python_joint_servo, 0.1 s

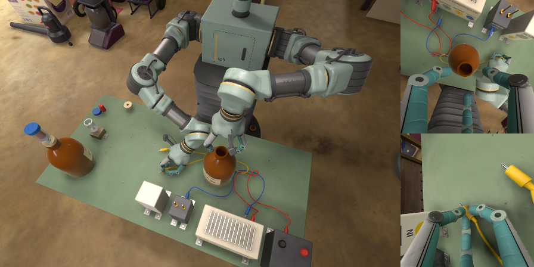R joints 96 8 -122 92 95 -106 -10, 591 -128 15, 49 -48 -73, -51 52 -68, 10, tips 0 -12 146, 14 4 145, -11 4 146. L joints 120 23 -101 85 149 -107 -125, 528 88 274, 7 -7 -100, 76 -64 10, 66, tips 0 41 146, 36 -21 147, -36 -21 146. Torso joints 248. Base. Camera 828 139 850, -47 -20 -86, -34 94 -3
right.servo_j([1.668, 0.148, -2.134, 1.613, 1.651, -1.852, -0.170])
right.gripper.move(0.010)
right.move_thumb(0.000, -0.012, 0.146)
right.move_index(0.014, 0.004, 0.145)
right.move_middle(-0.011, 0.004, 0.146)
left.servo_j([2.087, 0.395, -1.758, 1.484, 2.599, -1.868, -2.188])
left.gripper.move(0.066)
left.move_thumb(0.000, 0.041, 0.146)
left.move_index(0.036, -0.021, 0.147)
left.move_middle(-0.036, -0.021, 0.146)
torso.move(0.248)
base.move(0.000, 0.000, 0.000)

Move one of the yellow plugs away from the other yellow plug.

right.servo_j([1.688, 0.155, -2.130, 1.627, 1.670, -1.857, -0.174])
right.gripper.move(0.000)
right.move_thumb(0.000, -0.009, 0.145)
right.move_index(0.009, 0.005, 0.144)
right.move_middle(-0.008, 0.005, 0.144)
left.servo_j([2.088, 0.396, -1.758, 1.485, 2.599, -1.868, -2.188])
left.move_thumb(0.000, 0.041, 0.147)
left.move_middle(-0.036, -0.021, 0.147)
